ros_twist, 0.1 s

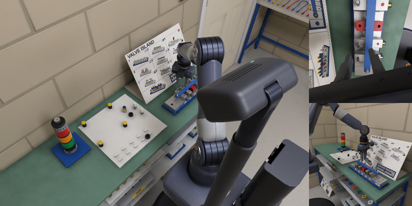R 456 -296 918, 0 -1 -100, -95 -33 1, 36. Base. Camera -132 506 1904, 46 -46 -76, -71 -71 0

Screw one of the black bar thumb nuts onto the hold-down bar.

twist: {linear: {x: 0.091, y: 0.264, z: 0.002}, angular: {x: 0.02, y: 0.09, z: 1.39}}
gripper: {position: 0.036}
cmd_vel: {linear: {x: 0.000, y: 0.000}, angular: {z: 0.00}}
